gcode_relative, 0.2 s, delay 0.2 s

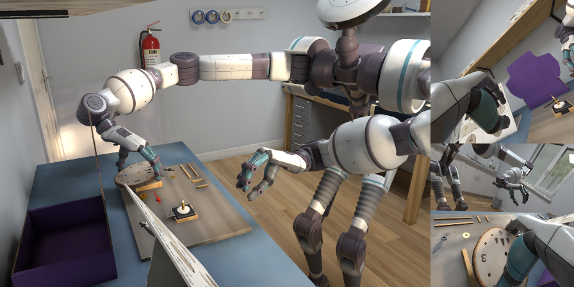R 796 -344 78, -9 9 -99, -30 95 12, 119, tips 21 -28 144, 30 140 147, 6 141 149. L 702 37 126, 81 -10 -58, -57 8 -82, 31, tips 21 -32 153, 30 -83 155, 6 -84 154. Base. Camera 1281 524 551, -64 -67 -37, -72 70 -2

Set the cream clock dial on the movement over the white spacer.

T1 G91 G1 X-0.6 Y49.5 Z2.5 A-0.9 B-2.5 C4.1 S119.0
T2 G91 G1 X0.0 Y0.0 Z0.0 A0.0 B0.0 C0.0 S30.9
